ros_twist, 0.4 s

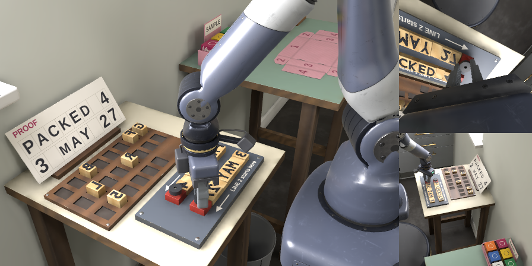R 336 148 47, 0 0 -100, -65 76 0, 24. Base. Camera 37 655 607, 42 -71 -57, -86 -50 -1

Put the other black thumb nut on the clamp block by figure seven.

twist: {linear: {x: 0.001, y: 0.000, z: 0.000}, angular: {x: 0.00, y: 0.00, z: 0.13}}
gripper: {position: 0.034}
cmd_vel: {linear: {x: 0.000, y: 0.000}, angular: {z: 0.000}}
